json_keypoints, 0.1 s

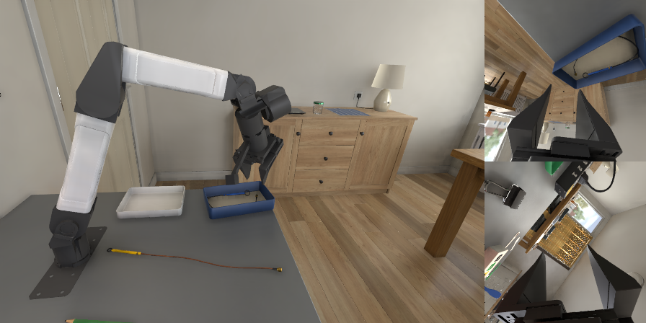R 281 -348 925, 89 43 -11, -28 73 62, 75. L 483 411 926, 33 37 -87, -74 67 0, 48. Camera 360 -141 1221, 14 90 -40, 99 -14 4
{"right": {"points": [173.3, -400.6, 937.6, 293.8, -383.0, 895.1, 267.3, -313.8, 954.5]}, "left": {"points": [443.7, 366.5, 1030.0, 457.9, 433.4, 925.7, 508.1, 388.1, 925.4]}}

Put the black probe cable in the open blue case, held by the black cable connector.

{"right": {"points": [173.3, -400.5, 937.6, 293.8, -382.9, 895.1, 267.2, -313.7, 954.5]}, "left": {"points": [441.2, 364.5, 1032.6, 456.4, 431.4, 928.5, 506.0, 385.3, 928.1]}}
